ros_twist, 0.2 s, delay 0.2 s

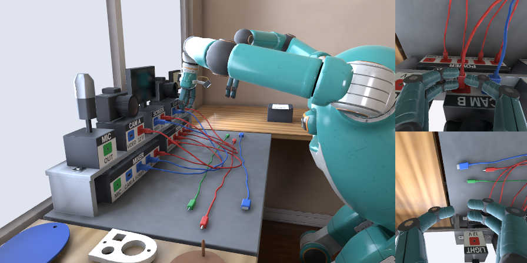R 442 -256 160, 19 0 -98, -1 100 0, 21, tips 0 -20 130, 12 18 130, -12 18 131. L 597 -105 130, 19 -3 -98, 2 100 -2, 7, tips 0 13 129, 12 -11 130, -12 -11 131. Base. Camera 258 913 346, 26 -93 -27, -96 -27 -1

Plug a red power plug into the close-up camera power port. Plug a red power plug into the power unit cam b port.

right_twist: {linear: {x: 0.000, y: 0.000, z: 0.000}, angular: {x: 0.00, y: 0.00, z: 0.00}}
right_gripper: {position: 0.021}
right_thumb: {thumb_x: 0.000, thumb_y: 0.000, thumb_z: 0.000}
right_index: {index_x: 0.000, index_y: 0.000, index_z: 0.000}
right_middle: {middle_x: 0.000, middle_y: 0.000, middle_z: 0.000}
left_twist: {linear: {x: -0.007, y: 0.000, z: 0.003}, angular: {x: 0.00, y: 0.00, z: 0.00}}
left_gripper: {position: 0.000}
left_thumb: {thumb_x: 0.000, thumb_y: 0.001, thumb_z: 0.007}
left_index: {index_x: 0.000, index_y: 0.000, index_z: 0.000}
left_middle: {middle_x: 0.000, middle_y: 0.000, middle_z: 0.000}
cmd_vel: {linear: {x: 0.000, y: 0.000}, angular: {z: 0.00}}
